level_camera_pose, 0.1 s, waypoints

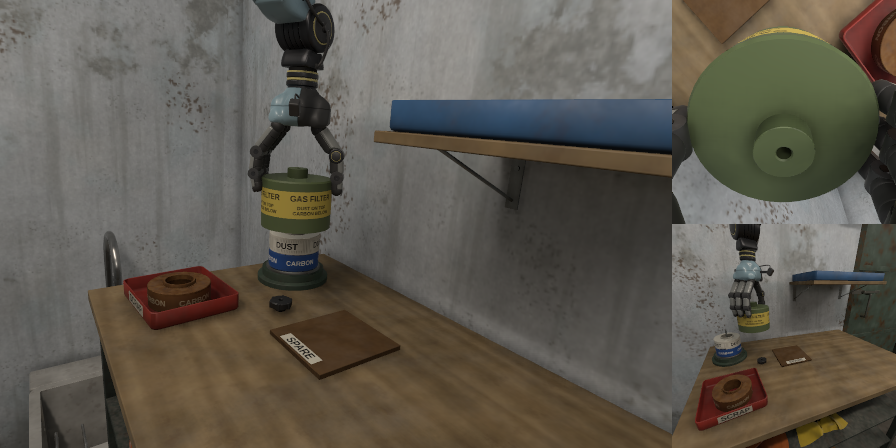R -69 120 817, -1 100 -1, -100 -1 9, 131, tips 0 -79 176, 30 70 179, 0 76 178, -30 70 179. Camera 379, 2 24 97, 100 -6 0
R483530454499600499400499509131t500500500i500500500m500500500r500500500

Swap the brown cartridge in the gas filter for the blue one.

R481527469500600499400500509116t500524503i500488501m500482502r500488501
